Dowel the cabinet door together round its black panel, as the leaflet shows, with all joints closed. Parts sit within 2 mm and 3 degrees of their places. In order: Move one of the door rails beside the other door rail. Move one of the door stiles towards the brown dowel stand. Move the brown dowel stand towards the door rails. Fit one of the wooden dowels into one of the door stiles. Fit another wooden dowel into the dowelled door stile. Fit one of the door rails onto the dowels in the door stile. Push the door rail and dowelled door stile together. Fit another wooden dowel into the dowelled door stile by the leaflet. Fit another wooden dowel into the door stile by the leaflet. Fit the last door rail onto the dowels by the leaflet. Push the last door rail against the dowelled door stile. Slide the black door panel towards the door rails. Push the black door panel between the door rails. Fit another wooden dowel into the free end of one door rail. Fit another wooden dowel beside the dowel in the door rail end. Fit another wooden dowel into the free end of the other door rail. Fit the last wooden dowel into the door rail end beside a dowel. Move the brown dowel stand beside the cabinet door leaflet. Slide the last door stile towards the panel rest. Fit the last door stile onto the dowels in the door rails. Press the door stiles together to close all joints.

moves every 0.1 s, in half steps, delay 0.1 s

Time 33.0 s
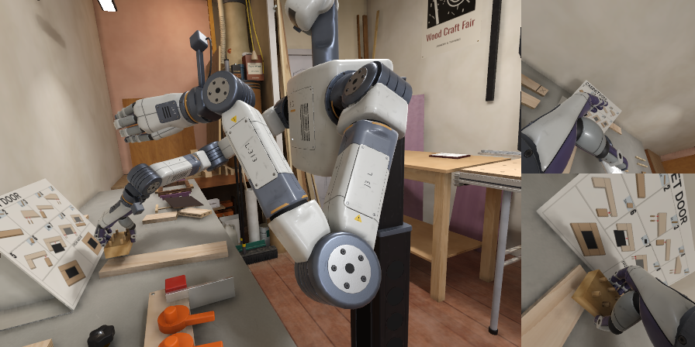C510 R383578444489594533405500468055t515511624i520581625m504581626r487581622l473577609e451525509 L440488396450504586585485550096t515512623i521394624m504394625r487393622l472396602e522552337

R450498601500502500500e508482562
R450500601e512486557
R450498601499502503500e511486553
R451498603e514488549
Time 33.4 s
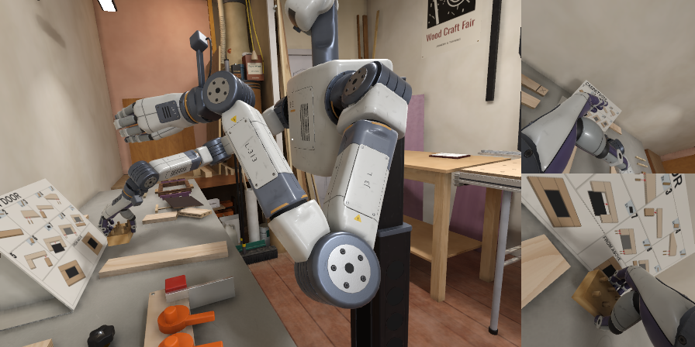C510 R372578467489594533405499470055t515511624i520581625m504581626r487581622l473577609e453521521 L440489396450504586585485550096t515512623i521394624m504394625r487393622l472396602e522552337

R452500600500502500500e512488540
R453502602e508484533
R453506602500502500500
R452506600
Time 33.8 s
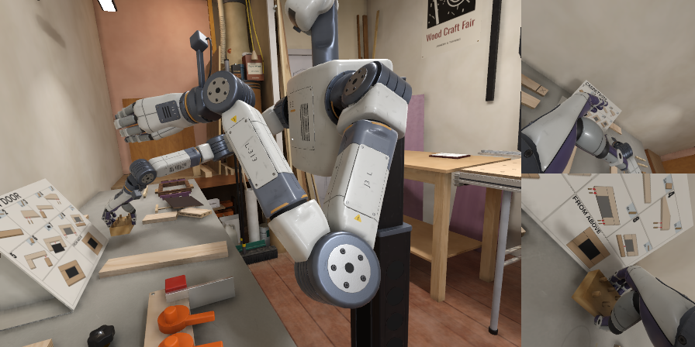C510 R362579488490594533404500471055t515511624i520581625m504581626r487581622l473577609e455519528 L440488396450504586585485550096t515512623i521394624m504394625r487393622l472396602e522552337

R452510600
R453512599501502502500
R456516592
R463520578
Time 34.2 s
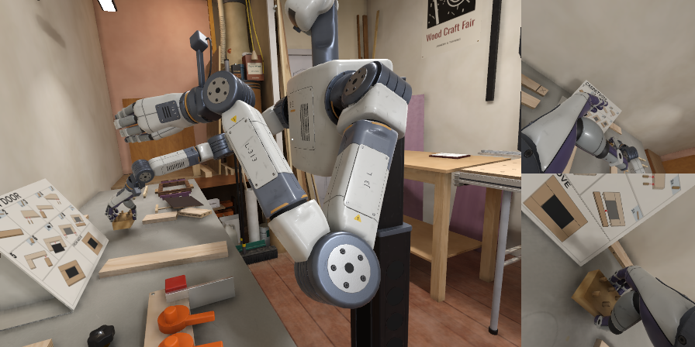C510 R354581506490594533404500472055t515511624i520581625m504581626r487581622l473577609e456518529 L440488396450504586585485550096t515512623i521394624m504394625r487393622l472396602e522552337

R476530547498502501500
R489538519
R498534501
R502524499t499518498i500491500m500494499
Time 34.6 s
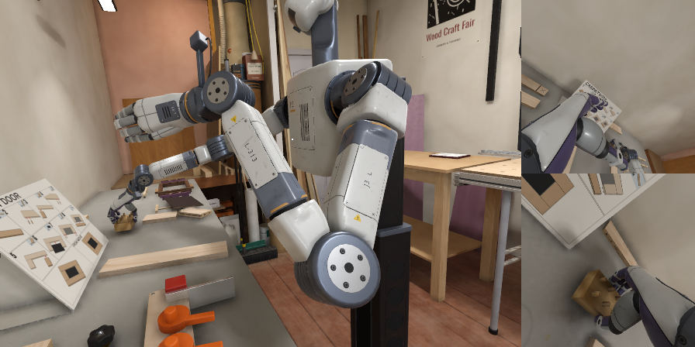C510 R350588512490594532404500472055t515511624i520581625m504581626r487581622l473577609e455521525 L440488396450504586585485550096t515512623i521394624m504394625r487393622l472396602e522552337

Rt500506500i500497500m500498500r500499500
Rt500499500i500501500m500501500r500501500l500501500
R500500500t500497500i500503500m500503500r500503500l500504500
Rt500496500i500505500m500505500r500505500l500506500
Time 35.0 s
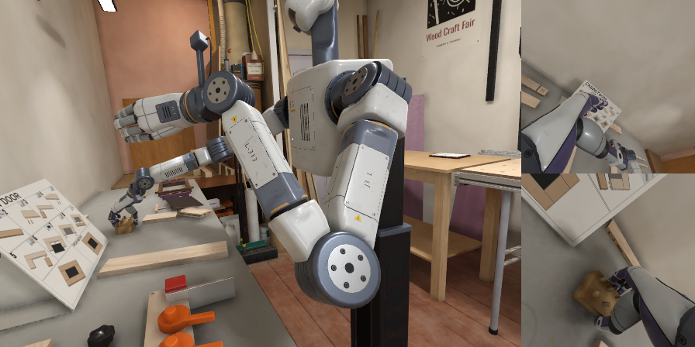C510 R351590512490594533404499472060t515509624i521583626m504583626r487583622l472580609e455521524 L440488396450504586585485550096t515512623i521394624m504394625r487393622l472396602e522552337

Rt500488500i500513500m500512500r500512500l500515498
Rt500490500i500510500
Rt500494500m500506500
hold
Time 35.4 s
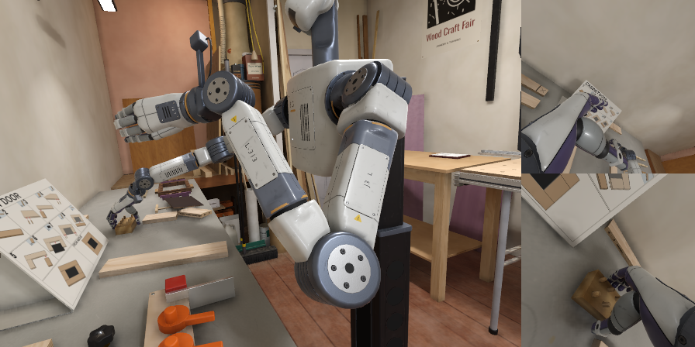C510 R351590512490594533404499472080t515499625i521594626m504594626r487594622l472594607e455521524 L440488396450504586585485550096t515512623i521394624m504394625r487393622l472396602e522552337

Rt500501500
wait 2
R500474500
R500450500e498474523
R500444500
R501462502
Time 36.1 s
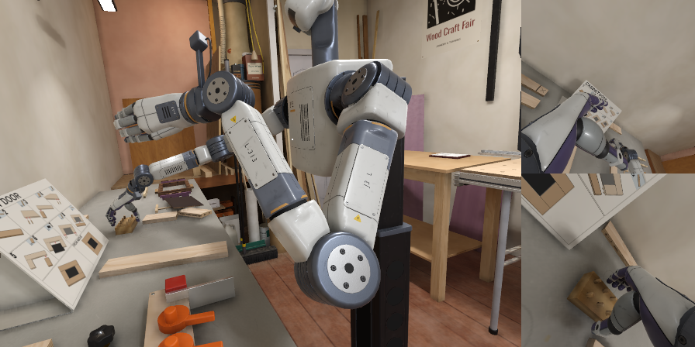C510 R350583512490594533404499472079t515500625i521594626m504594626r487594622l472594607e455518528 L440488396450504586585485550096t515512623i521394624m504394625r487393622l472396602e522552337

R500480500
hold
hold
hold
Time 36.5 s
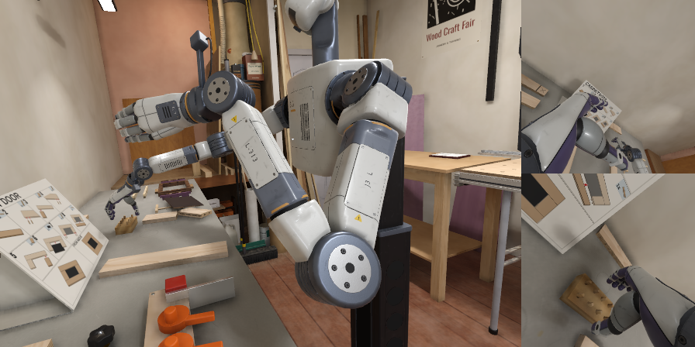C510 R351580512490594533404499472079t515500625i521594626m504594626r487594622l472594607e455517529 L440488396450504586585485550096t515512623i521394624m504394625r487393622l472396602e522552337

hold
Rm500499499l501499501
Rt500497500i499503500m500485496r500493500l501498501
Rt500493499i497508499m501464482r501467491l502483503
Rt500490499i495510499m502457464r502449467l505454491
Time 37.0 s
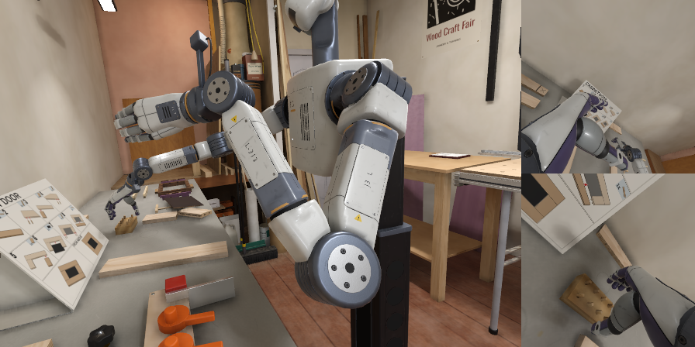C510 R351580512490594533404499472075t515497624i519598625m504576620r488582621l474588609e455517529 L440488396450504586585485550096t515512623i521394624m504394625r487393622l472396602e522552337

Rt500491498i496508498m502467459r502458451l506447465
Rt500495499m502486471r502481458l504468453
Rr501496477
Rt500499500m500499494l500501486
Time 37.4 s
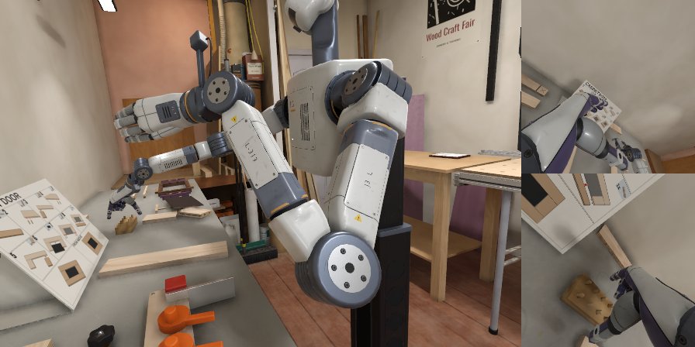C510 R351580512490594533404499472072t515488623i515606623m506544578r490540568l479539564e455517529 L440488396450504586585485550096t515512623i521394624m504394625r487393622l472396602e522552337

Rm500500496r500500498
Rr500500498l500500498
Rl501500498
Rr500500499
Rl500500498 Lm500502500
Li498500500m500519499r500511501l500502501
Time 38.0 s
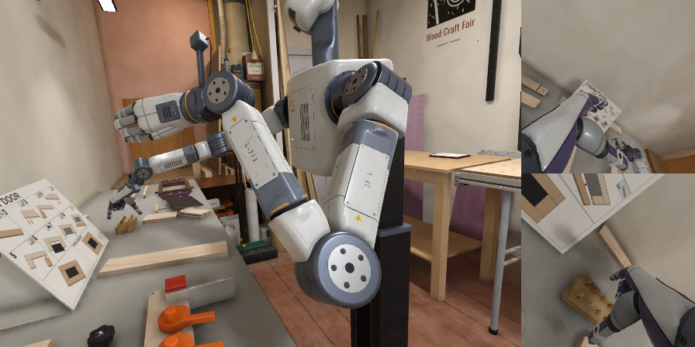C510 R351580512490594533404499472072t515488623i515606623m506544575r490540566l479538561e455517529 L440488396450504586585485550096t515512623i521394624m504394625r487393622l472396602e522552337

Li496500500m500544485r500542494l502524507
Li495500500m502555462r502563467l506554496
Lm502541456r503551448l507561468
Li498500500m502517469l505539455
